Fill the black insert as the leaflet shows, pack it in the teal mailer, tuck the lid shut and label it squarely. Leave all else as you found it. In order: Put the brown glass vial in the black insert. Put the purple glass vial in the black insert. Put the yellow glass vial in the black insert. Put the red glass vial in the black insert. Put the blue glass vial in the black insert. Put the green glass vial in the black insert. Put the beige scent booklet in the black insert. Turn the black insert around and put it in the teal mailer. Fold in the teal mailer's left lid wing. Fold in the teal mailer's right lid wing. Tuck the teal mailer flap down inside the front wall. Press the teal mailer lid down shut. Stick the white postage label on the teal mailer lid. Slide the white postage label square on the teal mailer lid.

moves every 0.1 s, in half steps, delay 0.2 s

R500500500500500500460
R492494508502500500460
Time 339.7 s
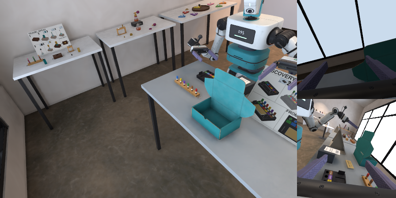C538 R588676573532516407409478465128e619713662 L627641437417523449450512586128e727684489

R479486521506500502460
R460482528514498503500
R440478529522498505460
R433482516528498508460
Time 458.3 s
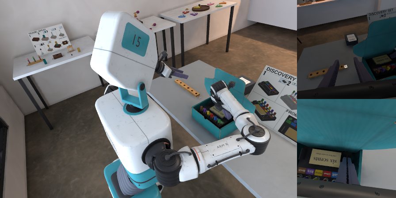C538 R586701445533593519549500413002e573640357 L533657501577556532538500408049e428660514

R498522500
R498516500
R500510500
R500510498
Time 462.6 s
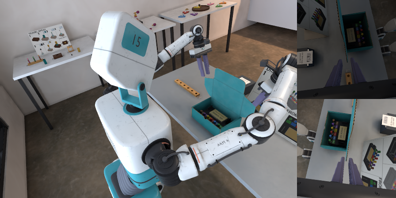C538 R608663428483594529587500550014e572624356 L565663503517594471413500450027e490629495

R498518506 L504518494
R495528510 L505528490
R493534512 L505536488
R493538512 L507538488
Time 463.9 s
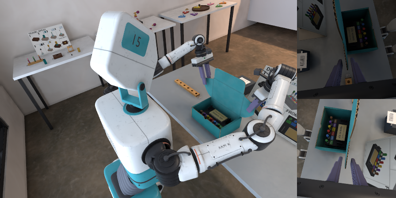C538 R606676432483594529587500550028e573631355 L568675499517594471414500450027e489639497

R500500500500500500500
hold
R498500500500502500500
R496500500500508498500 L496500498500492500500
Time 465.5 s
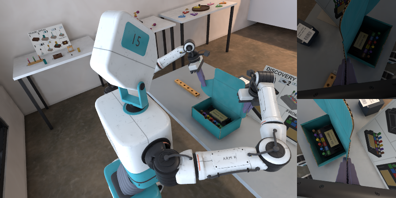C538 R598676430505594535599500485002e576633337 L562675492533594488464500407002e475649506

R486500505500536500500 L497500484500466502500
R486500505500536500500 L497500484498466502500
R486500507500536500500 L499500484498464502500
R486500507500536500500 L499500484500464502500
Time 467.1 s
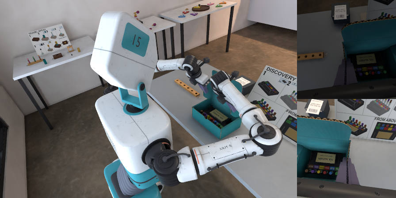C538 R586678435546585525547501411002e574628346 L560678479544585527554499416002e475642507

R483524489516502471500 L483524489516500471500
R483526489516502471500 L482526491516500471500
R484526491516500471500 L484526491516500473500
R490522493513500477500 L488522493511500477500
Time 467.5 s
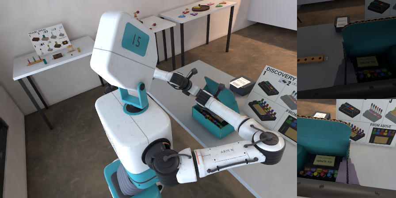C538 R582684433564568536547502412002e575633343 L556683477563568538553498415002e468649510

R494516496509500484500 L492516496507500484500
R496508498 L496508498502500492500
hold
hold
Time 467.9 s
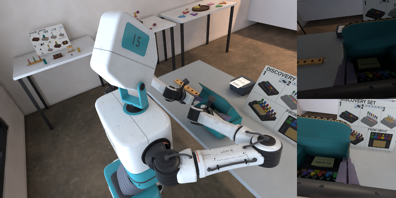C538 R580687432573555541548503412002e575637344 L554687476571556543553497415002e465654510

R502500500500500500500
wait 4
R500500502500502500514
hold
hold
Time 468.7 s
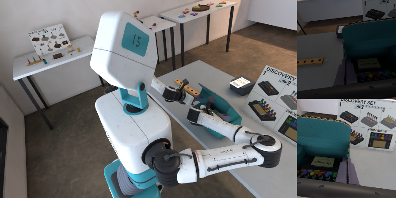C538 R580687432572555541548503412002e575637344 L554687476571556543553497415002e465654510

L500502498
R500502500
hold
R494496496
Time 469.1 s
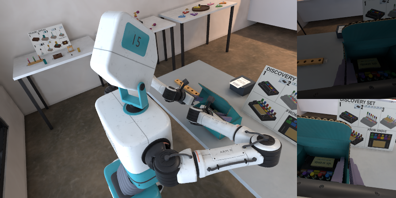C538 R580687432573555540547503412016e575638345 L554687476571556543553497415002e466654510

R482486491e502486498
R469474484500500502500e500478502
R453462477e497458510
R443448479496498504500e493440518
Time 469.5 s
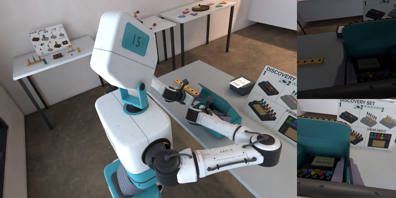C538 R577685430572556541547503412016e575635345 L554687476571556543553497415002e466655510

R437434488492494508500e489434519 L500502500
R434426496489492513500e479418517
R436420502489492515500e475412513
R449418513487492517500e472414502
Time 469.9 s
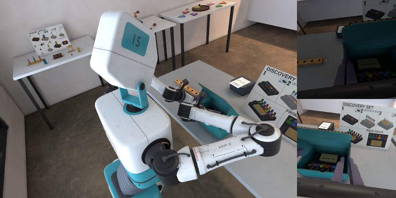C538 R565672426569560541550502413016e572620349 L554687476571556543553497415002e465654510

R470418530485490521500e474432497
R499424546485488521500
R531440560485488521500
R549466561487490517500
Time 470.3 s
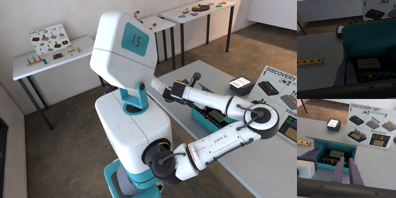C538 R556657429559571539555500416016e568607349 L554687476571556543553497415002e465654510

R553494555491492512500
R536518536496494506500
R511532511500498502500
R490538495
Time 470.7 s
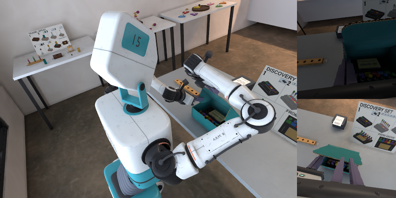C538 R565649443545583534561500421016e567608354 L554687476571556543553497415002e465654510

R481536489
R479538487
R483542487
R486546491
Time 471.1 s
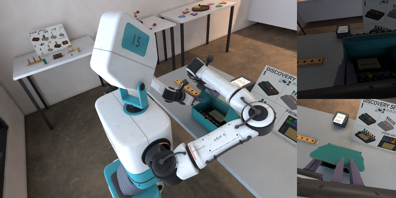C538 R563656442545582535562500421016e569611353 L554687476572555543553497415002e465655510

R492548496
R496544498
R502536500
R502524500
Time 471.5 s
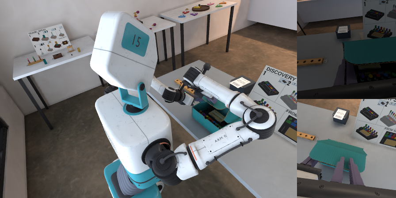C538 R561665441545582535562500421016e570615353 L554687476572555543553497415002e465655510

R502512500
hold
R500506500
hold
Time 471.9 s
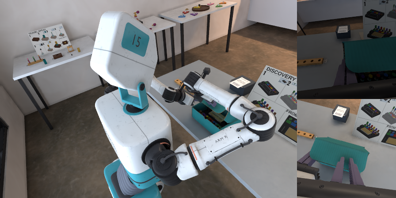C538 R561668441545582535562500421016e570616353 L554687476572555543553497415002e465655510

L500500500498500502514
hold
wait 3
L502500500
L496496498
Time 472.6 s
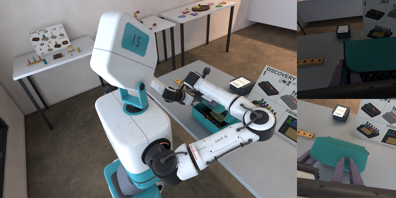C538 R561668441545582535562500421016e570616353 L554687476571556542553497415016e465654510

L484488491
L469476484500498500500
L455466481500496500500e512468499
L450468499500488502500e512446503
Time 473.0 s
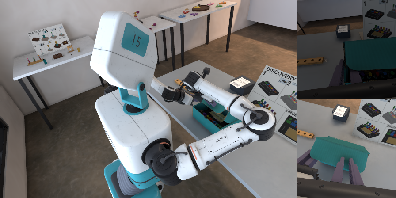C538 R561668441544583535562500421016e570616353 L552685475571556542553497415016e465654510

L452478529500476504500e506440506
R502508498 L469480558498476506500e481436511
R500512498 L498472576496488508500e447446523
R498514498 L519464583495500512500
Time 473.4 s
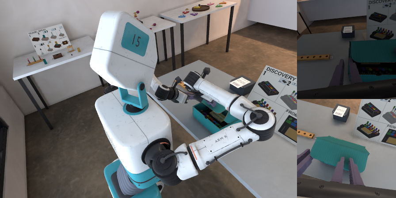C538 R561668441544583535562500421016e570616353 L542679477565556550562498422016e464641512

R498514498 L531462582493506514500
R498512498 L544470567491510516500
R498512498 L562486542491514520500
R498514498 L573502512489516523500
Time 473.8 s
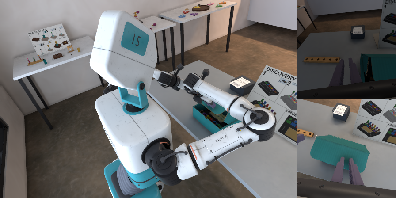C538 R560670440544583535562500421016e571617354 L545672493560563549563500423016e454636515

R498514498 L575516484487518525500
R498514498 L574528464487518525500
R498512498 L575536450489518525500
R500512498 L573540442489516525500e589498453
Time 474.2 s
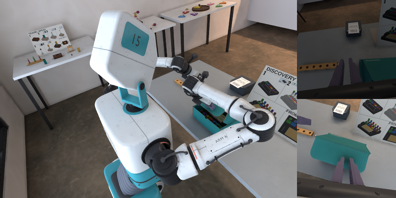C538 R559673440544583535562500421016e571618354 L562672496552579534552502415016e467633511

R500514498 L570544438489516523500e591498443
R500514498 L570542436489516523500
R498512498 L570542436489518523500
R500512498 L566542440489516521500
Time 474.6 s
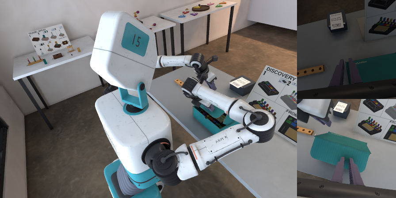C538 R558675439544583535562500421016e571619354 L578681484538590520540503409016e487632498

R502510500 L555540447491514520500
L549538453493512518500
R502506500 L534544462495508512500
R502508500 L516554473498506506500
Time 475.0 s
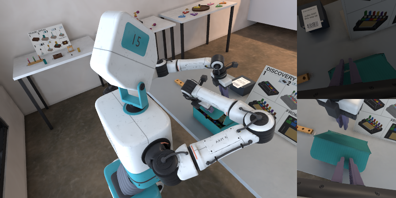C538 R558677439544583535562500421016e571620354 L591689472524597508529500404016e504634478

R504508502 L501556486
R504506502 L492546494
R506508502e500498498 L490530495
R508512504 L490516495
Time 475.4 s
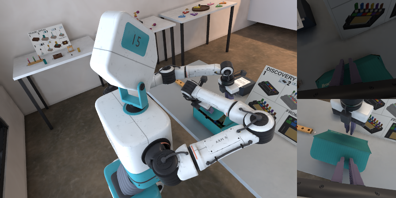C538 R558678439544583535562500421016e571620354 L594699466520598505526500403016e507638473

R514514507 L490514493
R516516509
R517516511 L492514496
R517518511
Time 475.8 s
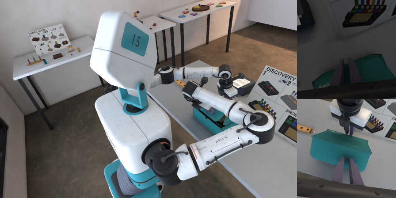C538 R559680440544583534562500421016e571621354 L594701466522597506526500404015e505639476

R512522509
R506526504
R502518502
hold
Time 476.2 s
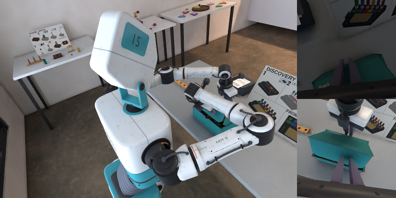C538 R561684441544583534561500421016e572624355 L594701466522597505526499404015e505639476

hold
R502512502
R502520502500502500500
R500526500
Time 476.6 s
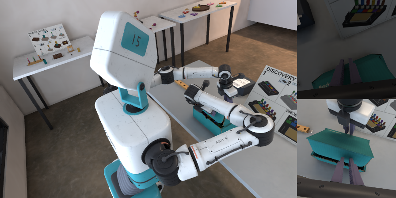C538 R561685441545583535561500421016e572624355 L594701466522597505526499404015e505639476

R498528500
R496528498
R496528498
R496528498
